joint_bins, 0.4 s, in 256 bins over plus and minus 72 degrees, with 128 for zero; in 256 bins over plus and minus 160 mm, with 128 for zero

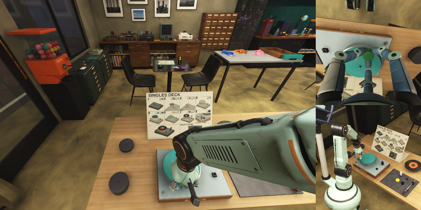R joints -22 -6 138 -6 40 -39, 255 102 143, 0 -1 -100, 41 91 -1, 22, tips 0 -18 146, 16 9 146, -17 10 146. Torso joints 268. Base. Camera 59 205 681, 79 -5 -61, -6 -100 0

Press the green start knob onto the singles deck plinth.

111 141 125 123 119 149 13 128 128 128 128 128 128 128 128 128 128 128 128 128
